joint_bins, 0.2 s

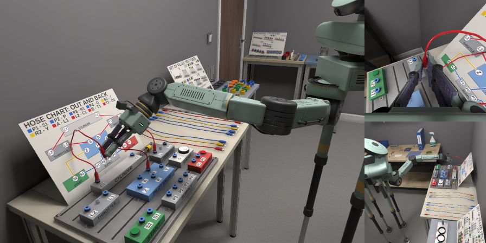R joints -48 102 89 78 -52 -74 106, 972 195 187, 65 47 -60, 60 -80 2, 11. Torso joints 608. Base. Camera 743 890 579, 0 -92 -40, -100 1 -3

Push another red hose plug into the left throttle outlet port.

114 116 144 135 167 158 114 0 128 128 128 128
